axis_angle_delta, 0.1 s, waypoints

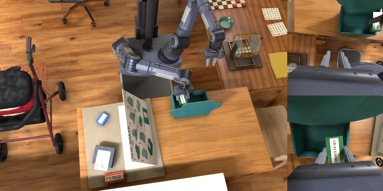R 472 138 979, 15 3 -99, 10 -99 -2, 51. L 312 336 1085, 25 0 -97, 0 -100 0, 30. Base. Camera 1109 -230 2575, -39 7 -92, 14 99 2

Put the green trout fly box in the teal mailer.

right position: 1.5 2.0 -1.2; rotation: -0.15 -0.47 -0.87 3.7; gripper: 4.6
left position: 0.0 0.0 0.0
base: 0.0 -0.1 0.0
